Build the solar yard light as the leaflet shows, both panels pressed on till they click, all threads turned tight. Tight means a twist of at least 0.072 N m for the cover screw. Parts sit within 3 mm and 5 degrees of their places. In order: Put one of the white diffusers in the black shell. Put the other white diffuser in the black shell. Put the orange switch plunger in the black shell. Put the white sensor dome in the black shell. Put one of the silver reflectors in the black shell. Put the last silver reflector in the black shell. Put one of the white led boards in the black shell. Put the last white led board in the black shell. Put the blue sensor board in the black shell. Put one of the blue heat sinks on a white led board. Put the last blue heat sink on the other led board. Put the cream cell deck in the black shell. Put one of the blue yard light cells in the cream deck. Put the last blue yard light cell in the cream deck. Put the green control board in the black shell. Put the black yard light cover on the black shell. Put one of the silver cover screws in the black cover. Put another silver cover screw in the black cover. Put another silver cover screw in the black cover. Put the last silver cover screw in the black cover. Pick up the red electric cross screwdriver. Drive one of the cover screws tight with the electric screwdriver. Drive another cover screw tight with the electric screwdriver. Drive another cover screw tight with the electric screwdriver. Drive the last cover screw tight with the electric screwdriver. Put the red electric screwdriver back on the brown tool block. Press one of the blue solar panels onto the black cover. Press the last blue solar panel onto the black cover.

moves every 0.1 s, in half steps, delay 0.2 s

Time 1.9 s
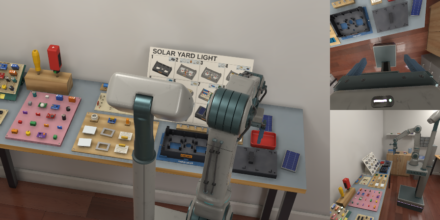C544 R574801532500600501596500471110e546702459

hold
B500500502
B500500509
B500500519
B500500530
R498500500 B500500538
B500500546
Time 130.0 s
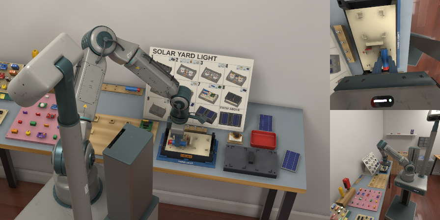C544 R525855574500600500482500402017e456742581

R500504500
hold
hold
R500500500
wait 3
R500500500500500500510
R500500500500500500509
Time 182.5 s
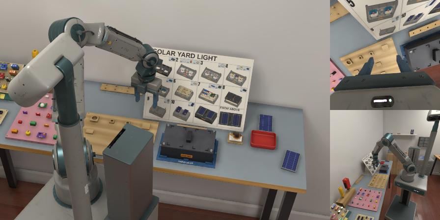C544 R489832611500600500587500450066e430725567

R410462553500534500500
R410462553500534500500
R410462555500534500500
R412462555500534500500e444520498
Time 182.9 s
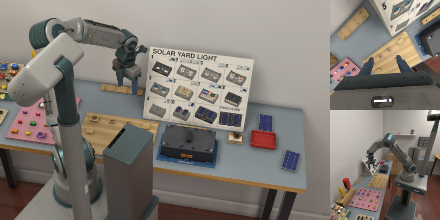C544 R470824622501600500571500430066e417726564

R412462555500536500500
R410464555500536500500
R410464553500534502500
R410466553500534502500
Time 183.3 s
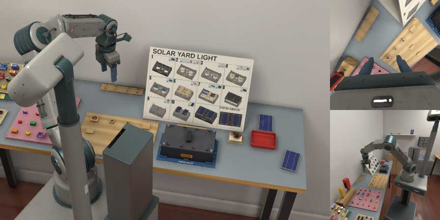C544 R451816634501600500551499414066e405730563

R410468555500534500500
R406472557500534500500
R406476557500536500500e469542519
R406480557500536500500e473546523
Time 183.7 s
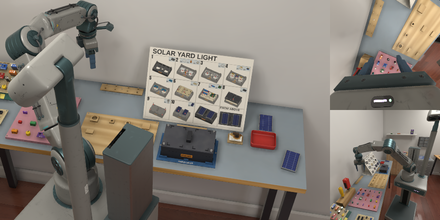C544 R432809645501600500529499404066e399735565

R406484557502534500500e481546527
R408488557502534502500e489546530
R412492553500532502500
R422496549500528500500
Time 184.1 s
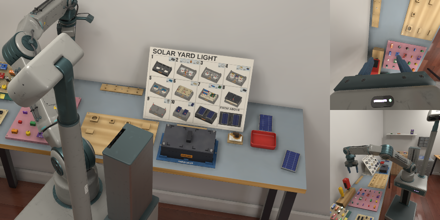C544 R412805657501600500504500400066e394745571

R435498540502524500500
R451500530502518500500
R467500521500512502500
R482502513500508502500
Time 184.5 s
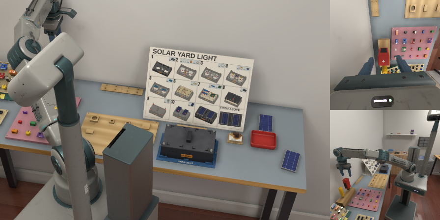C544 R398805665501600500486500401066e396754578

R494500506
hold
hold
hold
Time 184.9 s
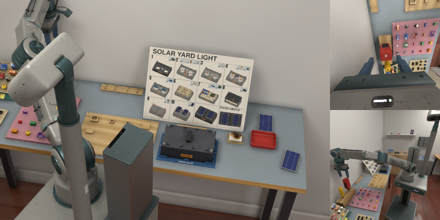C544 R395805667500600500482500402066e397756580

R500512498500500498500
R498528494
R498544494500498498500
R500554496
R502558498
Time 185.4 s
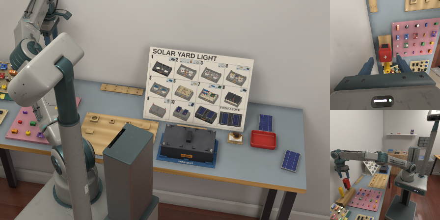C544 R395810666501600500483500401066e394757578

R500560500e480524499
R500554500
R500550500
R500534500
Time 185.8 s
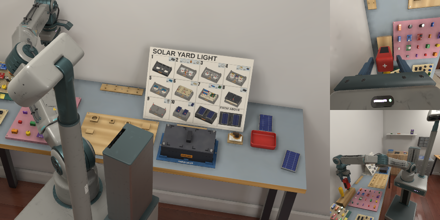C544 R395822666501600499483500401066e391761578

R500524500
R500510500
hold
hold
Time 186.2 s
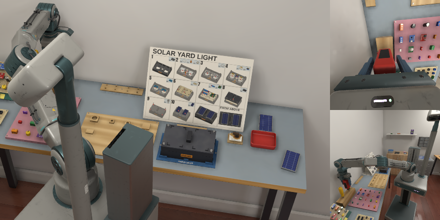C544 R395828666501600500483500401066e390763578

R500500500500500500460
R500500500500500500460
R500500500500500500460
R500498500500500500490
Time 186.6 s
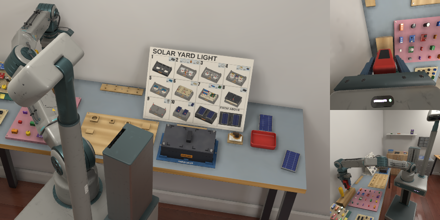C544 R395828666501600500483500401041e390763578

R500496500500500500490
R500482500500500500490
R500462500
R500432500
R502410498
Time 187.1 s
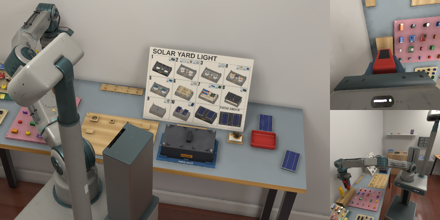C544 R395825666501600500483500401042e390762578

R516404489
R533418479
R561452464e495454468
R582482449
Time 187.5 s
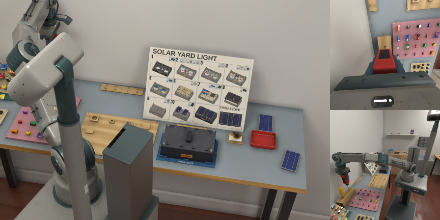C544 R397809665501600500483500401042e394753576

R594498443
R598498440
R598500440
R596500441e511464476
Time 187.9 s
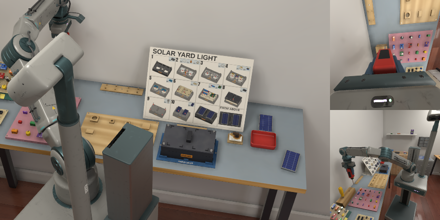C544 R414805655501600500483500401042e393743568

R594500443500500500500
R596500443
R598498442
R598498442
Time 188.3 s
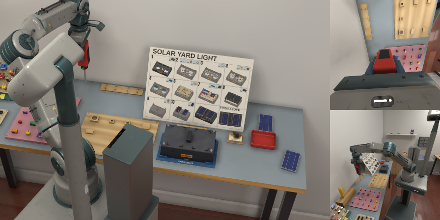C544 R434806643501600500483500401042e396735563

R594500443e530476495
R594500443e532480497
R596498443e538480499
R596498443500500502500e544480500
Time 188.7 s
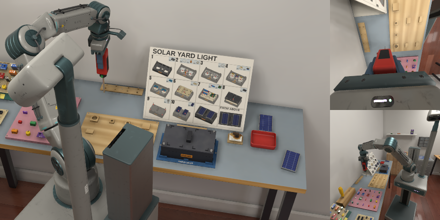C544 R457806630501600500483500401042e403729562

R596498443
R596500443
R594500443
R594500443
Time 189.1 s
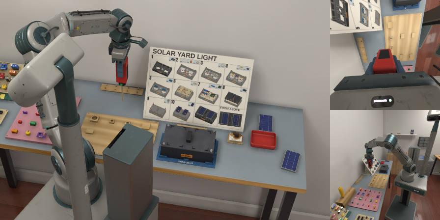C544 R475806619500600500483500401042e413725562

R596498443
R596500445e554498512
R592502447e555502516
R584506449
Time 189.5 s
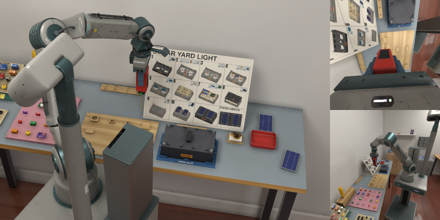C544 R495806607500600500483500401042e424723563

R571508457
R557510466
R537508477
R523504485
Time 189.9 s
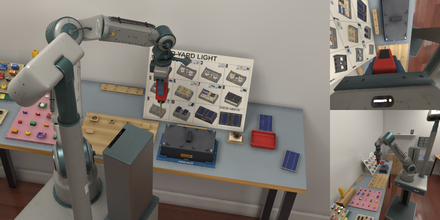C544 R512808597500600500483500401042e435724565

R512500492
R504498498
hold
hold
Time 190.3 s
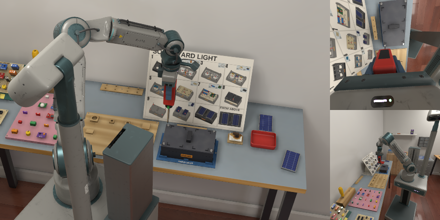C544 R517809595500600500483500401042e437724566

R500500500
R502504500
R504508500
R504510500
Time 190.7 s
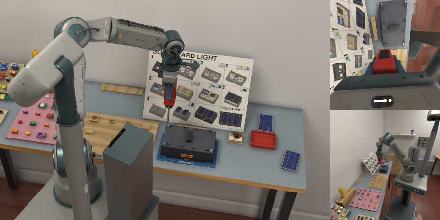C544 R517810595501600500483500401042e437724566

R502510500500502500500
R500510500
R500510500
R500510500
